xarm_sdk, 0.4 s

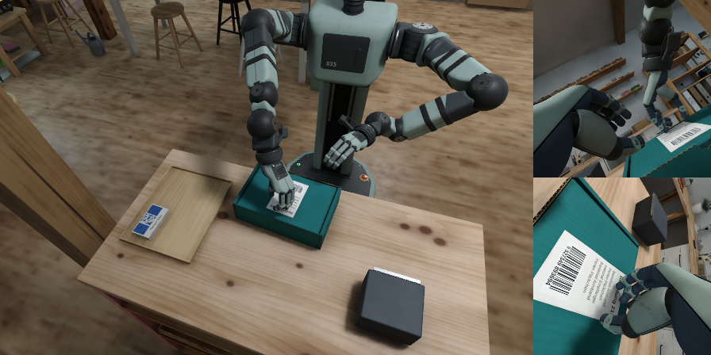R 669 -68 95, 13 -22 -97, 53 84 -12, 33, tips 13 20 105, 19 72 106, 3 58 105, -11 59 102. L 547 38 136, 69 -51 -51, -57 4 -82, 26, tips 13 -20 105, 17 -59 105, 3 -58 105, -10 -59 102. Base. Camera 1118 90 773, -58 -24 -78, -31 95 -5
right.set_servo_cartesian([669.1, -67.5, 95.1, -173.2, 13.0, 149.0])
right.set_gripper_position(343)
right.move_thumb(12.9, 19.9, 104.7)
right.move_index(18.6, 71.7, 106.4)
right.move_middle(3.3, 58.4, 105.1)
right.move_ring(-10.6, 59.0, 102.3)
left.set_servo_cartesian([546.7, 38.5, 135.8, -121.8, -15.0, -117.1])
left.set_gripper_position(273)
left.move_thumb(12.7, -20.1, 104.8)
left.move_index(17.5, -58.9, 105.5)
left.move_middle(3.5, -58.4, 105.4)
left.move_ring(-10.3, -58.9, 102.4)
base.move(0.0, 0.0, 0.0)

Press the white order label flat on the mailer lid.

right.set_servo_cartesian([635.7, -63.7, 84.8, -172.9, 13.2, 149.0])
right.set_gripper_position(277)
right.move_thumb(12.8, 19.2, 104.0)
right.move_index(17.7, 59.2, 105.4)
right.move_middle(3.3, 58.5, 105.8)
right.move_ring(-10.6, 59.4, 102.3)
left.set_servo_cartesian([539.4, 120.3, 165.3, -125.9, -15.8, -115.6])
left.set_gripper_position(275)
left.move_thumb(12.7, -19.3, 104.4)
left.move_index(17.4, -59.2, 105.3)
left.move_middle(3.5, -58.5, 105.5)
left.move_ring(-10.2, -59.0, 102.3)
base.move(-0.1, 0.0, 0.0)
